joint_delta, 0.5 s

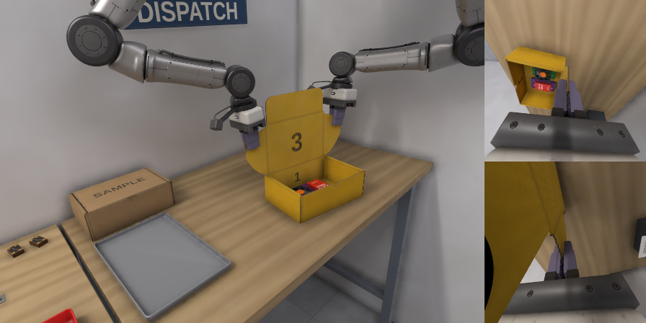R joints 13 31 -67 108 32 -83 -60, 247 -96 1041, -11 9 -99, 82 58 -4, 2. L joints -22 44 -63 124 -4 -67 22, 49 159 1040, 6 -13 -99, 76 65 -4, 3. Torso joints 737. Base. Camera -725 72 1321, 91 14 -39, 12 -99 -6

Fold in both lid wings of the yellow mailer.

R454506535521463506613498 L450463539496453481602497 B500500500
